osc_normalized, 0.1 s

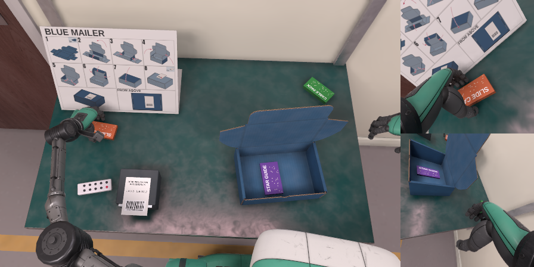R 511 -359 925, -1 0 -100, 57 82 -1, 66, tips 14 6 125, 21 87 126, 4 87 126, -13 87 122, -28 89 109. L 581 550 795, 2 -3 -100, -99 13 -3, 68, tips 15 -6 124, 21 -89 125, 4 -88 125, -13 -89 121, -27 -90 109. Base. Camera 111 173 1848, 40 2 -91, 4 -100 0

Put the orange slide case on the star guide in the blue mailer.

[0.000, 0.000, 0.000, 0.000, 0.000, 0.000, -0.36, 0.000, 0.000, 0.000, 0.000, 0.000, 0.000, 0.000, 0.000, 0.000, 0.000, 0.000, 0.000, 0.000, 0.000, 0.000, 0.000, 0.000, 0.000, 0.000, 0.000, 0.000, -0.30, 0.000, -0.032, 0.000, 0.000, 0.034, 0.000, 0.000, 0.030, 0.000, 0.000, 0.030, 0.000, -0.001, 0.031, -0.001, 0.000, 0.000, 0.000]
